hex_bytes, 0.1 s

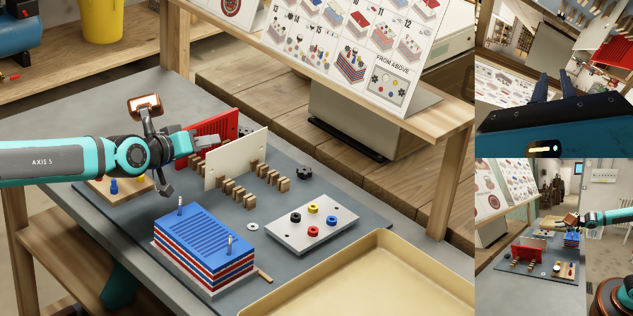R -13 933 1427, 75 22 63, -60 63 49, 24. Base. Camera 1146, 3 56 83, 100 -5 0

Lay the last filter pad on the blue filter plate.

78D84B8DD7AE8E4917C93800800800
